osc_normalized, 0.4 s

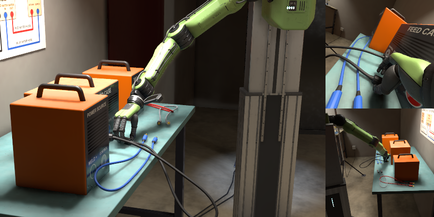R 317 -664 21, 29 -7 -96, 73 -63 26, 40, tips 15 20 124, 24 75 126, 7 75 125, -10 40 66. Base. Camera 1943 -668 588, -96 8 -27, 8 100 1

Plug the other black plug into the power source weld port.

[-0.040, -0.019, 0.169, 0.029, 0.079, -0.028, 0.06, -0.007, 0.013, 0.005, 0.000, 0.000, 0.000, 0.000, 0.000, 0.000, 0.000, 0.000, 0.000, 0.000, 0.000, 0.000]
